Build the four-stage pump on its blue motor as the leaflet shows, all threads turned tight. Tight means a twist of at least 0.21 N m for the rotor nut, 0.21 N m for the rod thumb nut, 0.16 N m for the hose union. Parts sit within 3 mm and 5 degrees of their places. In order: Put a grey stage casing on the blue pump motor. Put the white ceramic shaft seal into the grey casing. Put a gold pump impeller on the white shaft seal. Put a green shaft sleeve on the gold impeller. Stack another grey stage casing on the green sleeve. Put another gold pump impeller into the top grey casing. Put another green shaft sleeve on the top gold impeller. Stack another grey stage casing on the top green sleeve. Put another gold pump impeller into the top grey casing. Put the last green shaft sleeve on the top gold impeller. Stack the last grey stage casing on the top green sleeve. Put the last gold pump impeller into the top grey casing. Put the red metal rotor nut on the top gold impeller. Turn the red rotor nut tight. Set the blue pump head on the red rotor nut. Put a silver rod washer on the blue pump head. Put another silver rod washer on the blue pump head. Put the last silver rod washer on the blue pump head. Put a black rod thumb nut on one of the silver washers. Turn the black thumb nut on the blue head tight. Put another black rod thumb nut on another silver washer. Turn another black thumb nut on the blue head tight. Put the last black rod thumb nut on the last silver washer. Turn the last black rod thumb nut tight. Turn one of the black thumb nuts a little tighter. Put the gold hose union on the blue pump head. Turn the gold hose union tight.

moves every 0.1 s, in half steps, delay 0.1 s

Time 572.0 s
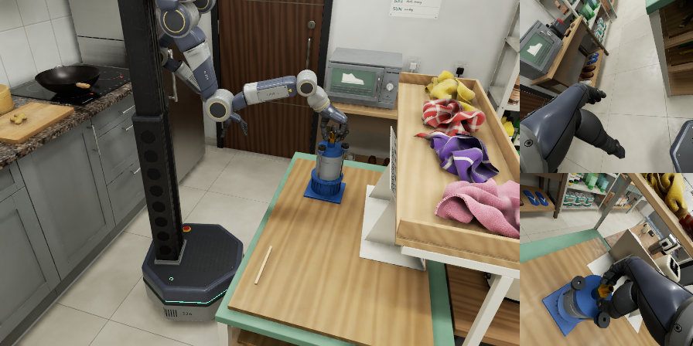C532 R566653555500600500599500513023t515526624i523565625m506564625r491541563l479539557e468625557 L471715685500600500403500474096t515512623i521394624m504394625r487393622l472396602e391611665

R497498500500450500500l500501498
R497498500500442500500
R496498502501448498500i500496499r500501499l500501499
R495498503501470498500t499503500m500499500
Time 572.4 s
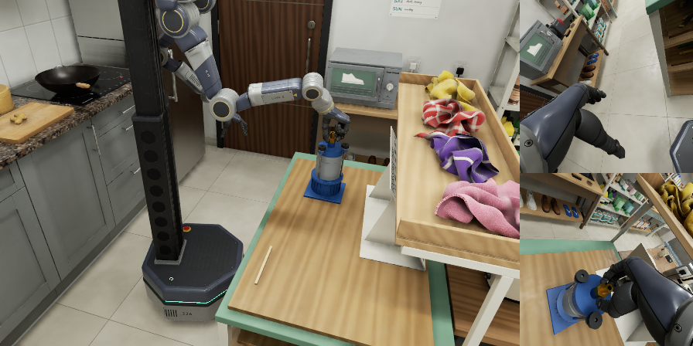C532 R567653555501600500587500549024t516526624i523567626m506562625r490541561l478540555e473622553 L471715684500600500403500474096t515512623i521394624m504394625r487393622l472396602e391611665

Rr500501499
Rt499504499i499494498l500500499
hold
hold
Ri500495499
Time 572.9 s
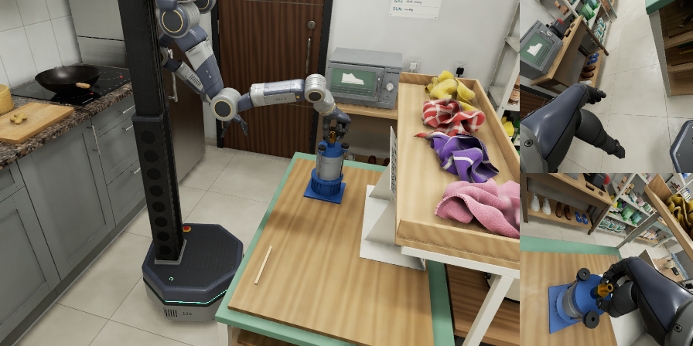C532 R567653555501600500585499553024t515526624i524566625m506563625r490542560l478540554e473622553 L471715684500600500403500474096t515512623i521394624m504394625r487393622l472396602e391610665

R497498500500500500500
hold
hold
hold
R497498500
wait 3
R496498502t500503500i499496499
R495500503499498502500t500501500i500498500m500499500
Rt500499500i500501500m500501500
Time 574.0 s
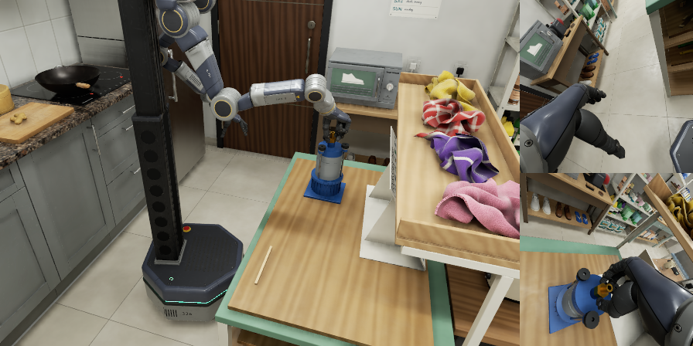C532 R567653555501600500585499553024t515526624i524566626m506563625r490542560l478540554e473622553 L471715685500600500403500474096t515512623i521394624m504394625r487393622l472396602e391610665

R496500502502496501500t500498500i500502500m500502500
Rt500497500i500503500m500503500
R497498500500498500500t500496500i500505500m500504500
Rt500497500i500505500m500508500r500500502l500500502
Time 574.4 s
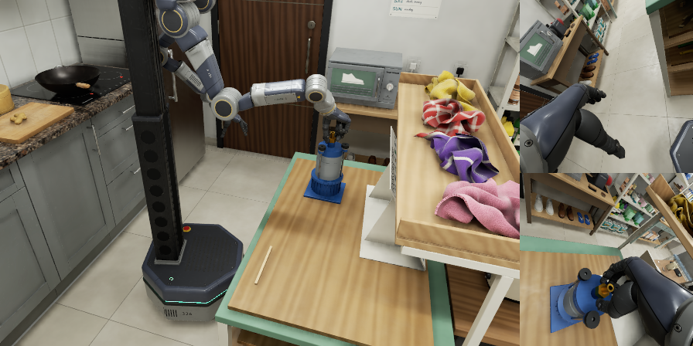C532 R566653555500600500584500555029t515523624i524569626m506566625r490542560l478540554e474621552 L471715685500600500403500474096t515512623i521394624m504394625r487393622l472396602e391611665

Rm500506500
hold
Ri499500500r500500502l500500502
R497496500r500500502
